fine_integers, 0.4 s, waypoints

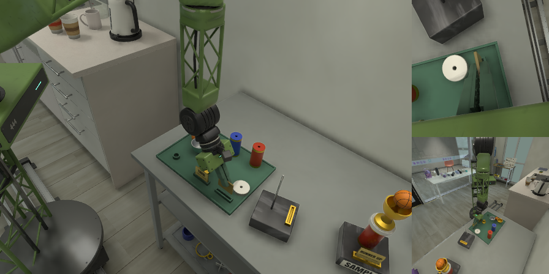R 792 -186 71, 35 -42 -84, -76 -65 0, 3. Base. Camera 643 -708 766, 10 73 -67, 99 -10 4
79212,-18644,7079,25425,-11724,7558,261,0,0,0

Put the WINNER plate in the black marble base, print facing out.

82369,-21269,22050,21995,-16157,6539,0,21,-13,2
